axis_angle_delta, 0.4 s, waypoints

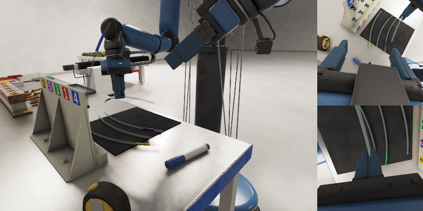R 418 -375 947, 21 9 -97, 78 -61 11, 5. L 628 -159 1094, -16 -75 -64, -98 21 0, 94. Base. Camera 1044 -149 1133, -93 -13 -33, -13 99 -3

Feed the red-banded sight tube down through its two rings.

right position: 4.0 0.3 8.8; rotation: 0.43 -0.85 -0.30 25.0; gripper: 0.0
left position: 0.0 0.0 0.0
base: 0.0 0.0 0.0
